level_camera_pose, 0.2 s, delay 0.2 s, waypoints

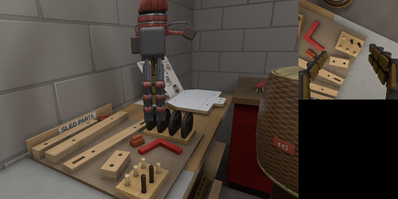R 10 154 441, 1 100 1, -5 1 -100, 99. Base. Camera 390, -1 29 96, 100 3 0
R502539360501600501495501400099 B500500500

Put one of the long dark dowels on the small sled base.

R500561358500600500458500409041
